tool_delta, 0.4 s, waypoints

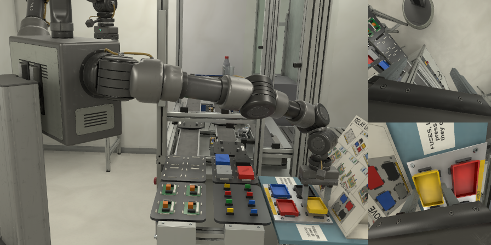R 431 568 1131, 0 100 0, -100 0 5, 55. L -310 161 1585, 0 100 0, -68 0 74, 110. Base. Camera 598, 1 26 97, 100 -2 0

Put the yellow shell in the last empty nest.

R500500517500500500490 L500500500 B500500500
